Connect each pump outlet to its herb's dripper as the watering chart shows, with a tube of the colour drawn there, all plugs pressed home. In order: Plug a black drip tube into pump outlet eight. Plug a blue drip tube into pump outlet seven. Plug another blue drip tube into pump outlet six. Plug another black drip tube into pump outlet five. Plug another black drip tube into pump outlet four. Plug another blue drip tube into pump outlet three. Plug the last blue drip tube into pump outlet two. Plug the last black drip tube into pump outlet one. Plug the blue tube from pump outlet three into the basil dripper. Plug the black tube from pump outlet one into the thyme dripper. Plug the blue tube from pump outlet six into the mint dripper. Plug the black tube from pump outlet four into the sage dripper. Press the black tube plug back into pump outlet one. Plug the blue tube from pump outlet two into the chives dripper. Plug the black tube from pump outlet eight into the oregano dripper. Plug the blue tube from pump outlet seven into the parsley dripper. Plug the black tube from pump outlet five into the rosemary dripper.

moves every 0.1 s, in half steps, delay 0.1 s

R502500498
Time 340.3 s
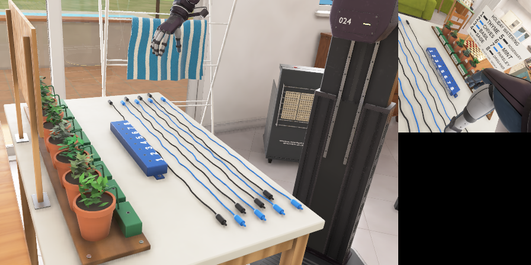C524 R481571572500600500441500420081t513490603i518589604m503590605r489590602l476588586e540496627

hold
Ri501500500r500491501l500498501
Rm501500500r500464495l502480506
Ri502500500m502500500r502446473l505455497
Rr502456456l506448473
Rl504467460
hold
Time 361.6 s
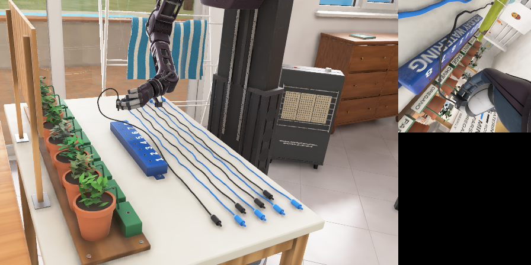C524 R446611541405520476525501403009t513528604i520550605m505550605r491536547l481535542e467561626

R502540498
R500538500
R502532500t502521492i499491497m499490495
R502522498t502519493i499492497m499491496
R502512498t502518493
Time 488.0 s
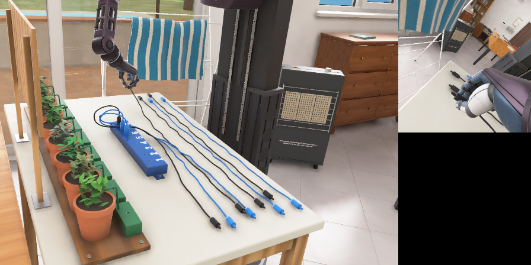C524 R439619619500599513588494548008t512529603i519550605m503550604r492536547l482535543e426518628

Rt503525489i498486495m502488495
Rt502522491i498489496m502490496
Rt502519493i498491497m500492497
Rt501514495i498494497m500494497
R502490498500500502500t502516494i498492497m499492496e496490500
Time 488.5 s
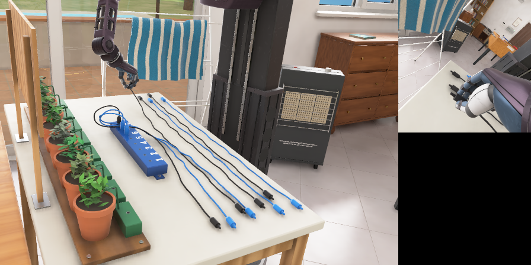C524 R439619619500599513588494548009t512529604i520549605m506550605r492536547l482535543e426518628

R504466492496502504500t501515495i499493497m499493497
R506438482492504506500t502519492i499490496m499491495
R506412472486506508500t503524489i498488495m499488494
R504398462482508508500t504529486i497486494m499486493
R504398446480510510500t505534481i497483492m499484491
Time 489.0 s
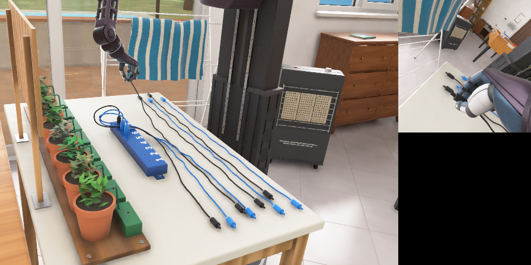C524 R439608615496600507589500546009t512529604i520549605m506550604r492536547l482535543e427510635

R505412428476512512500t506537478i497480491m498482490
R507434408472514514500t506535479i498481491
R511458398468516514500t505535480i496482491m503484491
R513480400466516514500t503532482i497483492m500485492
R513494408466516514500t502530484i498484492m500487493
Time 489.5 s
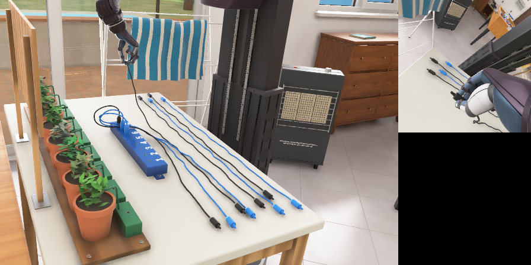C524 R440588596485598487592519534007t514530604i519549605m504549604r492536547l482535543e430501643

R515500416464518514500t502528486i495487494m501488494
R515502424464518512500t502524489i493491496m499489495
R515502432464518512500t503521491i496491496
R517502436464520512500t503520492m498490496
R518502440464520510500t503521491m500489495
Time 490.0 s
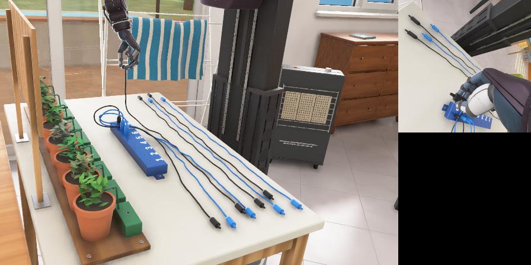C524 R442588574468586461592538509008t512529604i520549605m505551605r492536547l482535543e429504641

R518502444464520510500t504525488i498487494m500487493
R518504446464520508500t504528487i497486494m500486493
R518504448466520506500t504528486i497485494
R518502450468522506500t504529486
R520502452468522506500
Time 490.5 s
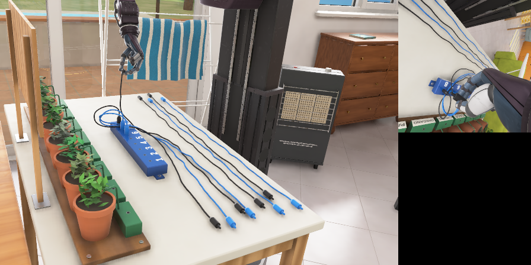C524 R445588561455571446589543483008t513529604i519549605m507550604r492536547l482535543e429508639

R520504454468524506500t504527487i498486494m497488494
R520504452468524506500t503526487i498487494
R520504450468526506500t503525489i498488495m497489495e524566492
R520504450470528504500t503524489e530572490
R522504448470530504500e538580486
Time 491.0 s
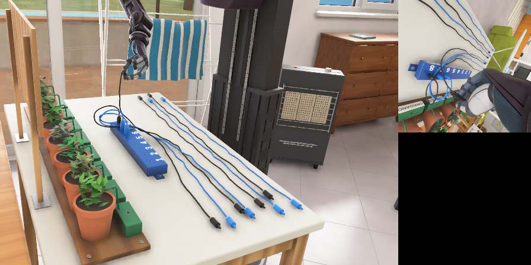C524 R449588549440553440580539455008t512529604i519549605m506550604r492536547l482535543e433522638

R522506450470532504500t504525488m500488494
R522510448470532504500i499487494
R522514448472532506500
R522520446474532506500
R522526446476532506500
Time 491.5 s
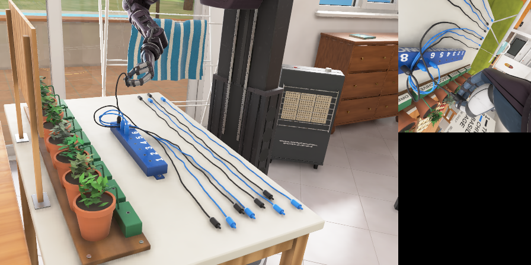C524 R453589537424536446563526427008t513529604i520549605m507550604r492536547l482535543e445543633

R522536444476534504500
R522544444476534504500e588574441
R522556444478534506500e589564431
R520564448480532506500e585552425
R516564456484528506500e573538427
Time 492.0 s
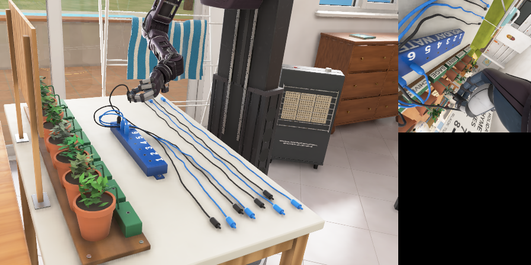C524 R458598524409523464539510408008t513529604i521549604m507550604r492536547l482535543e465562619

R512558466488520504500
R508548476494510502500
R504538484t503524489i497488495m498489495
R504520490
R502508496
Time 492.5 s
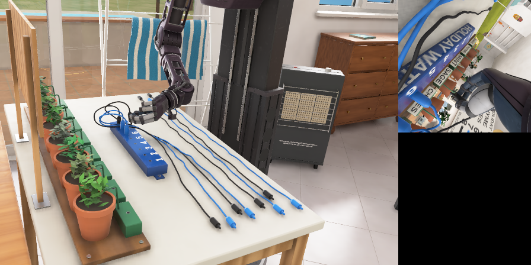C524 R460611516404517477524502403008t513529604i520549605m506550604r492536547l482535543e477568604

Rt503517494i498492497m498493497
hold
Rm499492496
Rt502518492i498490496
hold
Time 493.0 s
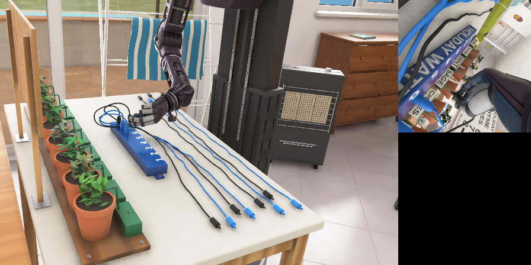C524 R460612516404518476524502403009t514529604i520550605m505550604r492536547l482535543e477568604

Rt502521491i498489495
Rt502524489i498487494m499490495
Rt503528486i498485493m499488494
Rt503529486
Ri498484494m500488494
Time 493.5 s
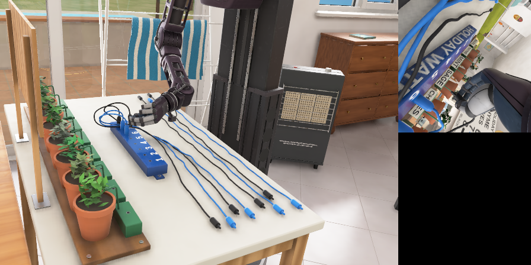C524 R460612516405518476525502403008t514529604i519550604m505549604r492536547l482535543e477568604

hold
hold
Rt501525488i500485494m499489495
Rt501523490i500486494m498491496
Rt501522491i499487495
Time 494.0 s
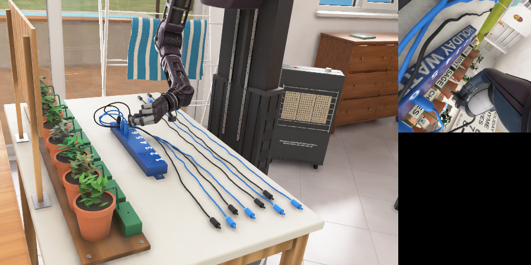C524 R460612516404518476525502403008t514529604i518550605m506549604r492536547l482535543e477568604

Rt500519492i498490495m498492496
R502508498504500504500t501518493i498490496
R504518498510500508500t501517494m500493497
R504524498510500508500t501519493m500492496
R502528498t501520492
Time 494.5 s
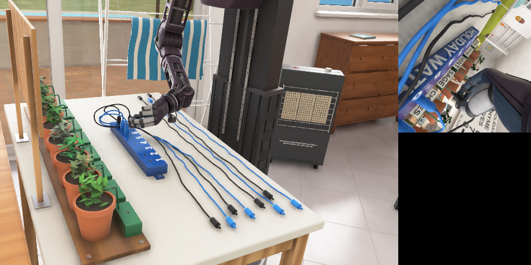C524 R460614516404516477524507403009t513529604i519549605m505550605r492536547l482535543e479569602

R500528498
R500524498i499489496
R500518498t502521491m500491496
R502512498500500500500
R502506500
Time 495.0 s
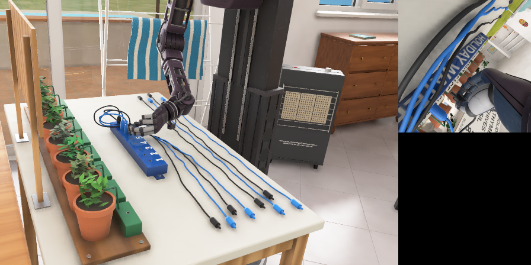C524 R460619516404515477524508403008t513529604i520549605m505550604r492536547l482535543e480569599

hold
Rt502519492
hold
hold
hold
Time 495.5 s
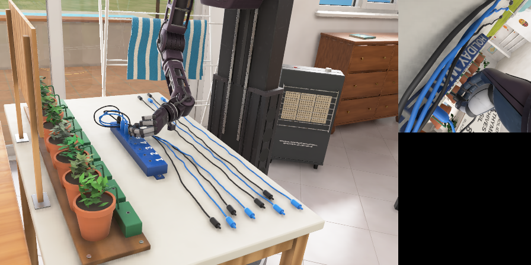C524 R460620516404515477524508403008t513529604i520549605m505550605r492536547l482535543e480569599

hold
hold
R498502498488500490500
R496502498478500480500
R496502498482498484500
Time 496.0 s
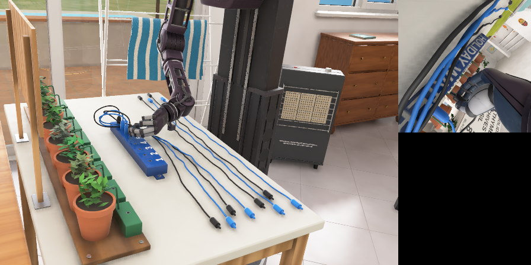C524 R460620516404516477524505403008t513529604i520549605m505550605r492536547l482535543e480569599

R498504498
R500506498
R500506498
R500504498
R500504498
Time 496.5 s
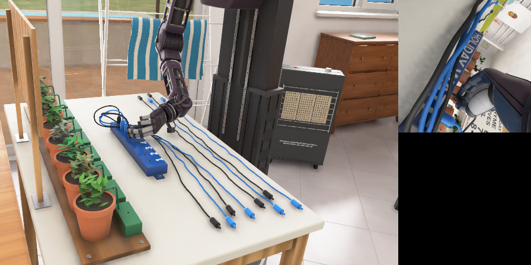C524 R459621516406521474525496403008t513529604i520549605m505550605r492536547l482535543e479569599

hold
hold
hold
hold
R500502500500500498500t504527487i497486493m499488493
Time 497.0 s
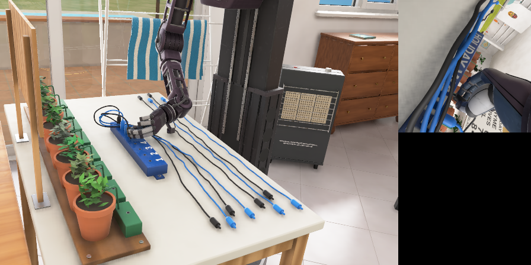C524 R459622516406521475525496403008t512529604i520549605m505550605r492536547l482535543e479569599

Rt504529486i497485493m499487493
R500504498502500496500t505530485i497484493m499485493
R500506498502500496500t505534482i496482492m500484492
R500508500502500494500t507538478i495480490m501482490
Rt508541473i493479488m502480488
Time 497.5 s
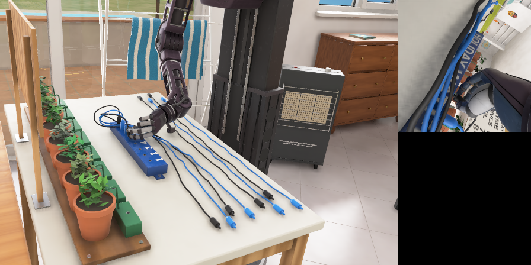C524 R459622516406524475525496403007t511528604i523547604m502549604r492536547l482535543e478569599

R498508502502500496500t509540475i494479489m501481489
R498510502502500496500t509538476i496480489m500482489
R498508502502500496500t509536478i496480490m499483490
Rt510534480i498482491m498484491
Rt511533482m499485492
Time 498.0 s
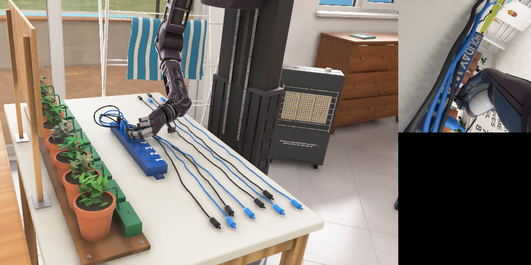C524 R459623516407527475525495403006t509530604i519548605m505549604r492536547l482535543e478569599

Rt511532483i497483492
Rt511531483
R500506500t511532483
Rt511531484i492483491
Rt502513493i496496498m501494497
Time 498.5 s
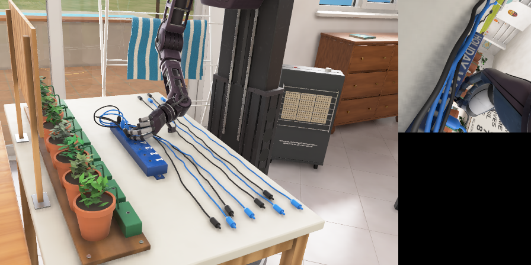C524 R460624516407527475525496403000t514544598i521539602m503541601r492536547l482535543e478569599

Rt497480510i500509505m501511507r500498506l501498505
Rt499480510
hold
Rr500500502
Rm501511506r500500502l500500501
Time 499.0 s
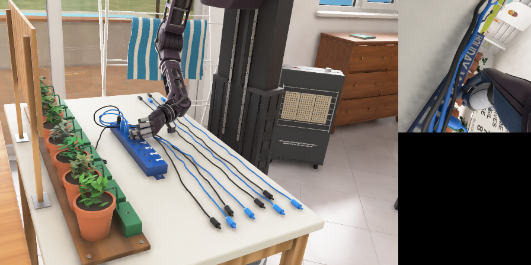C524 R459624516407527475525496403000t514549597i520543604m504537599r492534552l482533547e478569599

Rl500500501
Rt498482506i501504502r500500502l500500501
Rl500500502
hold
Rt497482506i502505503
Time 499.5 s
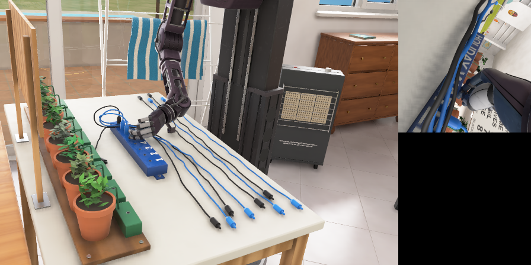C524 R459624516407527475525496403000t514548597i520543605m504536599r492534555l482533549e478569599

Rt497483505
Rt497483505m500512506
Rt496483505
Rt496484505i501505501
hold
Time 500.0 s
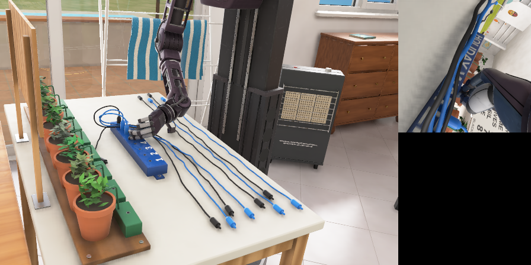C524 R459624516407527475525496403000t514540599i522546607m504542602r492534555l482533550e478569599

Rt499497501i500502500
Ri499501499m501500500
Rt501500501i498500498
Rt501501501i499499499
hold
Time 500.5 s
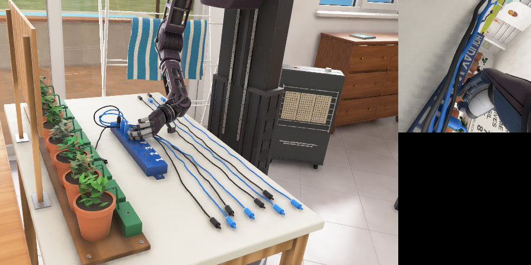C524 R459624516407527475525496403005t511530603i521548605m505548605r492534555l482533550e478569599

Rt501501501i500500501
Rt501493500i500507500m500507500
R500494498t501493501i499507500
R500486498
R500470500
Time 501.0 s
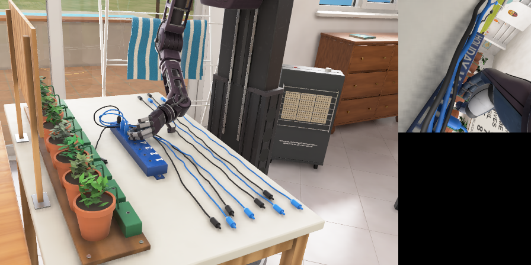C524 R459623516407527475525496403016t512525604i520553606m505554605r492534555l482533550e478569600

R502456500
R502452500
R500458500
R500474498
hold
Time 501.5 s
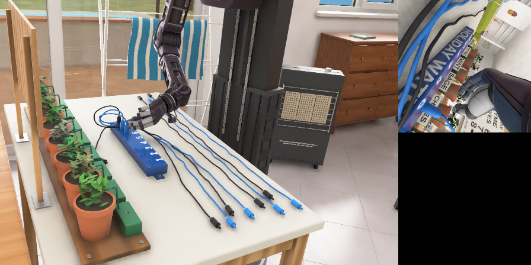C524 R459613516407527475525496403019t512524604i520555606m505555605r492534555l482533550e476568606

hold
hold
Rt504501500i501504500m500501500
Rt523511498i502521500m500511503r500499506l500500501
Rt539527488i503546492m500532504r498506527l499500514
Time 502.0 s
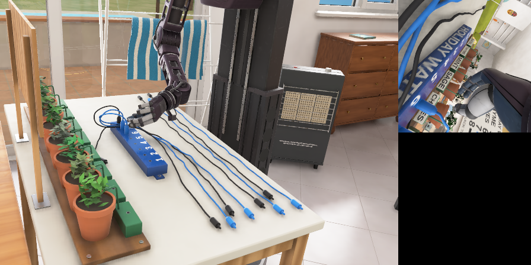C524 R459613516407527475525496403020t515524604i520557606m505555605r492534555l482533550e476568606

Rt539542474i502554481m499554494r495539545l493518534
Rt519548464i500540480m498560479r491577528l486555530
Rt496541467i499520486r494576504l484567508
Rt493523480i500508493r499552481l489548491
Rt496507494i499500500m500504496l497518490
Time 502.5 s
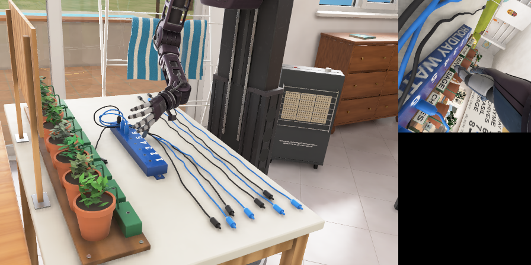C524 R459613516407527475525496403027t554581566i522616586m504625590r484608593l467590583e476568606

Rt499493505i495482514m499483511r501500500
Rt493481511i491454522m499443516r503460517l501487508
Rt483471510i494434517m501417489r506424501l509451507
Rt473464501i498441505m502431465r506425469l514437482
Rt476472495i500465498m503466463r504455459l512452468
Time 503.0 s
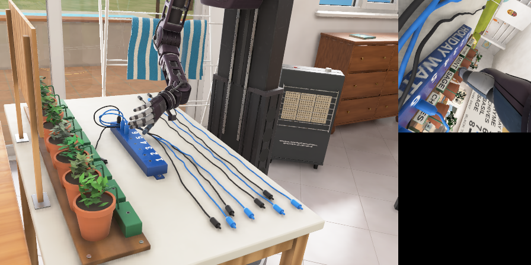C524 R459613516407527475525496403000t540563575i514564608m503554595r490560597l472566587e476568606

Rt485481495l507482468
Rt493492497i500496499m500498494r501498491l503498485
Rt497497497m500500495r500499495
R500490496t497498498r500500496l501500498
R498470490502500498500r500501497
